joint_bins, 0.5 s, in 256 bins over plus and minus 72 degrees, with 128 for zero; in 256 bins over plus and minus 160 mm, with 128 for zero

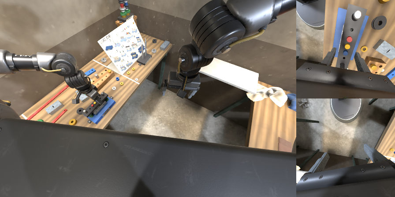R joints 121 11 -113 131 -58 13 -152, 374 -96 298, 0 0 -100, 0 100 0, 110. L joints 90 59 -117 122 -67 -14 125, 385 379 117, 0 -1 -100, 42 91 0, 58. Torso joints 875. Base. Camera 115 8 702, 48 6 -88, 12 -99 0

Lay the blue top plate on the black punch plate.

128 128 128 128 128 128 128 255 141 121 130 148 118 135 155 135 127 128 128 128
